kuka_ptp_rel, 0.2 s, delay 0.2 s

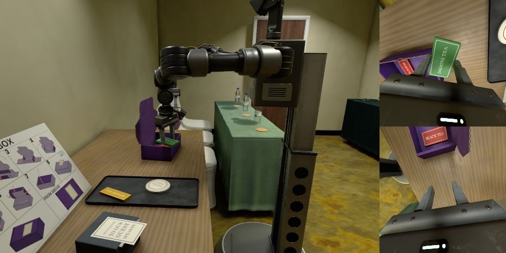R joints 103 31 -116 83 -60 23 -123, 597 -227 1028, -2 26 -97, 100 -1 -2, 44. L joints 90 26 -105 98 -71 0 136, 515 172 953, -2 -9 -100, 43 90 -9, 56. Torso joints 820. Base. Camera 246 1196 1299, 15 -95 -26, -99 -16 1

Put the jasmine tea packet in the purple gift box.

L: PTP_REL {A1 -1.60, A2 -10.23, A3 -0.36, A4 -14.98, A5 -2.37, A6 1.43, A7 6.10}
L: GRIP(49.5)
